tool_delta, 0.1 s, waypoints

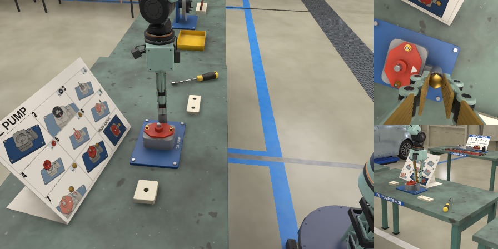R -75 580 818, 0 100 0, -8 0 100, 24. Camera 691, 1 63 78, 100 -2 0

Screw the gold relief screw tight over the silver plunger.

R499500499500500498511
